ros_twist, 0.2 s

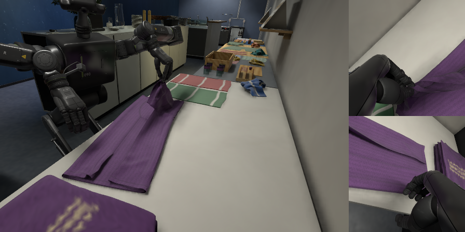R 424 -286 883, -7 0 -100, 100 0 -7, 41, tips 15 18 124, 21 75 125, 4 75 125, -12 76 121, -27 77 109. L 474 117 975, 0 1 -100, -97 -23 0, 0, tips 14 -41 125, 22 -52 126, 3 -51 125, -13 -47 122, -27 -49 109. Base. Camera 1032 -577 1249, -50 73 -47, 81 59 5

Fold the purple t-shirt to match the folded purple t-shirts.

right_twist: {linear: {x: 0.000, y: 0.000, z: 0.000}, angular: {x: 0.00, y: 0.00, z: 0.00}}
right_gripper: {position: 0.041}
right_thumb: {thumb_x: 0.000, thumb_y: 0.000, thumb_z: 0.000}
right_index: {index_x: 0.000, index_y: 0.000, index_z: 0.000}
right_middle: {middle_x: 0.000, middle_y: 0.000, middle_z: 0.000}
right_ring: {ring_x: 0.000, ring_y: 0.000, ring_z: 0.000}
right_little: {little_x: 0.000, little_y: 0.000, little_z: 0.000}
left_twist: {linear: {x: 0.072, y: 0.024, z: 0.046}, angular: {x: -0.02, y: 0.00, z: 0.04}}
left_gripper: {position: 0.000}
left_thumb: {thumb_x: 0.000, thumb_y: 0.000, thumb_z: 0.000}
left_index: {index_x: 0.000, index_y: 0.000, index_z: 0.000}
left_middle: {middle_x: 0.000, middle_y: 0.000, middle_z: 0.000}
left_ring: {ring_x: 0.000, ring_y: 0.000, ring_z: 0.000}
left_little: {little_x: 0.000, little_y: 0.000, little_z: 0.000}
cmd_vel: {linear: {x: 0.000, y: 0.000}, angular: {z: 0.00}}
